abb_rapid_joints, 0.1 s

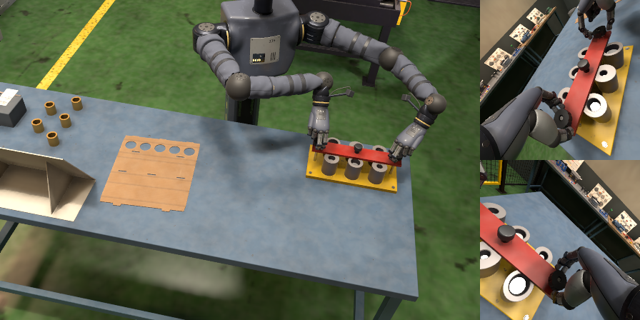R joints 92 -4 -94 89 58 -99 110, 509 106 119, 0 0 -100, 95 -32 0, 40, tips 9 17 124, 24 72 125, 6 73 125, -10 43 56, -22 41 51. L joints 80 50 -72 55 111 -77 -63, 637 365 119, 0 0 -100, -43 90 0, 39, tips 21 -19 125, 24 -74 126, 5 -73 126, -10 -43 56, -22 -42 51. Torso joints 683. Base. Camera 1677 -593 1371, -66 22 -72, 27 96 5
T_ROB_R: MoveAbsJ [92.3,-3.6,-94.0,89.1,57.6,-99.3,109.7], vmax, fine, tool0;
T_ROB_R: g_MoveTo 40.0;
T_ROB_R: Set_thumb [9.3,17.4,123.9];
T_ROB_R: Set_index [24.3,72.2,125.3];
T_ROB_R: Set_middle [5.8,72.6,125.3];
T_ROB_R: Set_ring [-10.0,43.1,55.7];
T_ROB_R: Set_little [-21.7,41.3,51.1];
T_ROB_L: MoveAbsJ [80.3,50.1,-71.9,55.4,111.2,-76.9,-62.9], vmax, fine, tool0;
T_ROB_L: g_MoveTo 39.5;
T_ROB_L: Set_thumb [21.0,-18.9,124.6];
T_ROB_L: Set_index [24.4,-74.0,125.7];
T_ROB_L: Set_middle [5.3,-72.8,125.7];
T_ROB_L: Set_ring [-9.9,-42.6,56.0];
T_ROB_L: Set_little [-22.1,-41.6,50.6];
Set_torso [682.6];
Set_base [0.0,0.0,0.0];

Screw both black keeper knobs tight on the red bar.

T_ROB_R: MoveAbsJ [92.5,-0.4,-94.1,92.9,56.2,-94.2,102.5], vmax, fine, tool0;
T_ROB_R: g_MoveTo 53.0;
T_ROB_R: Set_thumb [13.4,12.5,123.9];
T_ROB_R: Set_index [24.3,79.7,125.2];
T_ROB_R: Set_middle [5.8,80.1,125.3];
T_ROB_R: Set_ring [-10.0,41.5,61.3];
T_ROB_R: Set_little [-21.2,39.2,56.2];
T_ROB_L: MoveAbsJ [79.4,53.7,-72.3,62.8,108.2,-70.5,-51.3], vmax, fine, tool0;
T_ROB_L: g_MoveTo 52.7;
T_ROB_L: Set_thumb [16.3,-13.0,124.6];
T_ROB_L: Set_index [24.4,-79.4,125.7];
T_ROB_L: Set_middle [6.3,-80.3,125.7];
T_ROB_L: Set_ring [-9.9,-40.4,62.2];
T_ROB_L: Set_little [-21.1,-40.0,55.2];
